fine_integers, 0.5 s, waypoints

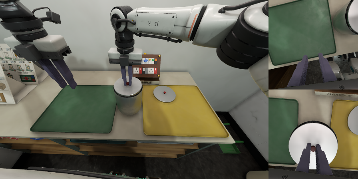R 490 75 198, 0 0 -100, 0 -100 0, 14. L 380 290 268, 0 0 -100, 0 -100 0, 32. Base. Head 6 46. Camera 150 8 506, 69 7 -72, 10 -100 0
48994,7465,19837,31386,4,-29,1438,38027,28962,26840,-31406,-65,-59,3156,0,0,0,984,8035

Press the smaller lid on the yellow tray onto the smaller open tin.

49178,7482,18472,31404,17,-21,7,38012,28985,26814,-31410,-67,-62,3156,0,-4,-3,1001,8035
